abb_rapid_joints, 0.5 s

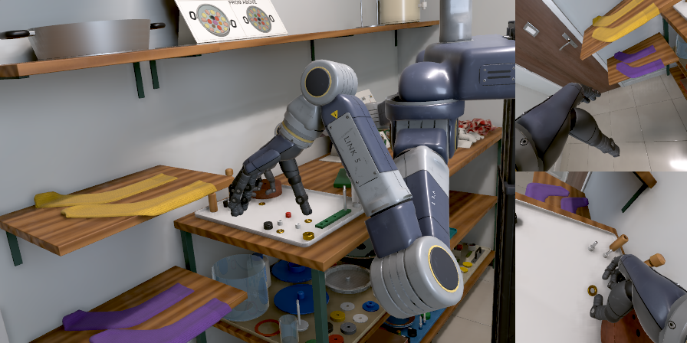R joints 47 73 -85 38 107 -54 -55, 645 -375 33, 1 1 -100, 82 57 1, 19, tips 17 23 107, 17 70 107, 6 43 75, -10 40 66, -22 39 59. L joints -92 -66 144 128 82 -113 20, 321 351 282, 0 0 -100, -100 0 0, 96, tips 15 12 123, 21 -106 124, 4 -106 125, -13 -107 122, -28 -104 102. Torso joints 559. Base. Camera 42 1071 567, 37 -89 -27, -93 -36 -9
T_ROB_R: MoveAbsJ [46.9,72.8,-85.2,38.4,106.5,-54.3,-55.2], vmax, fine, tool0;
T_ROB_R: g_MoveTo 18.8;
T_ROB_R: Set_thumb [16.7,23.1,106.6];
T_ROB_R: Set_index [17.0,70.3,107.3];
T_ROB_R: Set_middle [6.2,43.5,74.5];
T_ROB_R: Set_ring [-9.8,40.5,66.4];
T_ROB_R: Set_little [-21.5,38.9,59.3];
T_ROB_L: MoveAbsJ [-92.0,-65.9,144.2,127.6,81.8,-113.2,19.9], vmax, fine, tool0;
T_ROB_L: g_MoveTo 96.0;
T_ROB_L: Set_thumb [15.0,12.0,123.1];
T_ROB_L: Set_index [21.1,-105.7,124.2];
T_ROB_L: Set_middle [4.0,-106.2,125.3];
T_ROB_L: Set_ring [-12.6,-106.9,121.5];
T_ROB_L: Set_little [-28.2,-104.4,102.2];
Set_torso [559.1];
Set_base [0.0,0.0,0.0];

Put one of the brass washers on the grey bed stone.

T_ROB_R: MoveAbsJ [45.3,70.4,-84.1,34.9,106.4,-53.2,-58.4], vmax, fine, tool0;
T_ROB_R: g_MoveTo 19.1;
T_ROB_R: Set_thumb [16.7,23.0,106.7];
T_ROB_R: Set_index [16.9,70.9,107.5];
T_ROB_R: Set_middle [5.9,43.5,74.4];
T_ROB_R: Set_ring [-9.9,40.6,66.4];
T_ROB_R: Set_little [-21.4,38.9,59.1];
Set_base [0.1,0.0,0.0];
